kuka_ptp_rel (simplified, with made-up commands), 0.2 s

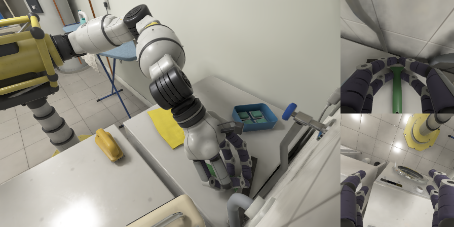R joints 111 33 -80 108 -67 104 140, 567 -163 964, 0 0 -100, -48 88 0, 202, tips 30 -117 235, 29 116 235, -29 116 235, -29 -116 235. L joints -66 146 60 61 -99 60 -32, 1087 575 891, 59 29 -76, 44 -90 0, 3, tips 29 16 232, 29 -12 231, -29 -24 234, -29 23 233. Torso joints 401. Camera 1188 292 1396, -62 37 -69, 54 84 -4

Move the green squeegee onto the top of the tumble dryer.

L: GRIP(0.3)
L: SET_thumb({thumb_x 0.0, thumb_y -1.1, thumb_z -0.3})
